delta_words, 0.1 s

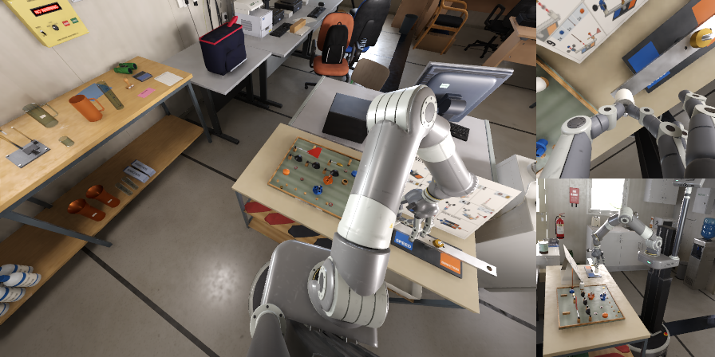R 593 767 286, 0 100 -6, 33 -5 -94, 1, tips 0 -14 175, 30 95 176, 0 11 177, -30 95 176. Base. Camera 924, 0 85 53, 100 0 0

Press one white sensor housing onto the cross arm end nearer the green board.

R down 3 close 1t500515493i500500500m500478489r500500500 B500500500
